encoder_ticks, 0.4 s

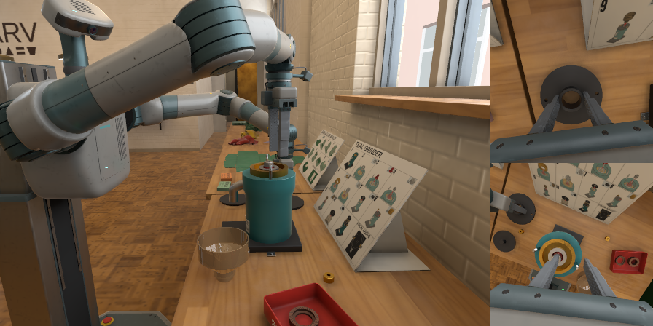R joints 112 18 -95 92 110 -91 58, 594 -30 288, 0 0 -100, 26 -97 0, 62. L joints 96 42 -114 90 -86 70 -133, 655 297 26, 0 0 -100, 1 -100 0, 57. Torso joints 604. Base. Camera 508 -823 449, -1 97 -24, 100 0 -2
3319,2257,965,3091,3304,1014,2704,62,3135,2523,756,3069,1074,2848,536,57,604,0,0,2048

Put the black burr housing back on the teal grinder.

3269,2352,999,3013,3237,946,2039,40,3154,2528,761,3077,1085,2866,535,48,604,0,0,2048
